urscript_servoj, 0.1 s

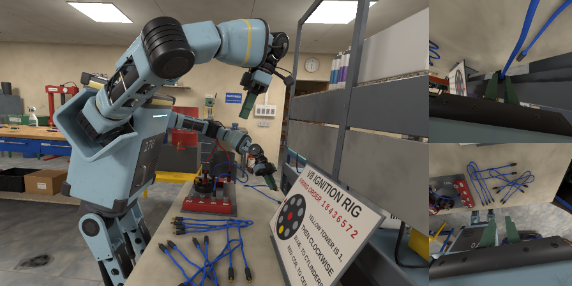R joints 142 29 -111 72 132 -114 35, 455 -223 443, -31 -4 -95, 14 -99 0, 21. L joints 92 34 -98 69 -66 33 -38, 645 142 93, 38 -60 -70, 83 56 -3, 13. Torso joints 493. Base. Camera 417 -860 455, -7 98 -16, 100 8 5
servoj([2.4754, 0.5003, -1.9443, 1.2570, 2.3100, -1.9933, 0.6041]) # right
rq_move(206) # right
servoj([1.5970, 0.5949, -1.7024, 1.1959, -1.1437, 0.5808, -0.6634]) # left
rq_move(224) # left
set_torso([0.493])
set_base([0.000, 0.000, 0.0000])

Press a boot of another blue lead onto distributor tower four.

servoj([2.4732, 0.4995, -1.9450, 1.2559, 2.3091, -1.9923, 0.6028]) # right
servoj([1.7023, 0.6663, -1.7386, 1.3210, -1.1212, 0.6403, -0.4703]) # left
rq_move(255) # left
